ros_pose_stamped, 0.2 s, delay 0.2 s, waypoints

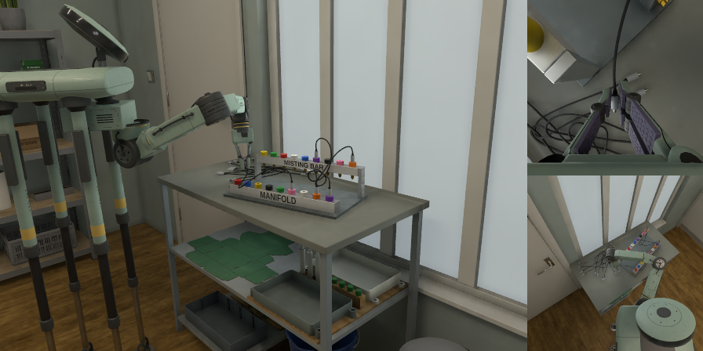R 624 183 870, 4 -22 -98, -99 -14 -1, 11. Base. Camera 644 -1546 1313, 3 96 -27, 100 -4 -4
pose: {position: {x: 0.6238, y: 0.1832, z: 0.8699}, orientation: {x: 0.751, y: -0.651, z: 0.087, w: 0.070}}
gripper: {position: 0.0112}
base: {forward: 0.0000, left: 0.0000, turn_left: 0.000}

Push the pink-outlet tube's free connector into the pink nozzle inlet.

pose: {position: {x: 0.6499, y: 0.1615, z: 0.9902}, orientation: {x: 0.813, y: -0.559, z: 0.161, w: 0.029}}
gripper: {position: 0.0003}
base: {forward: -0.0002, left: -0.0005, turn_left: 0.000}
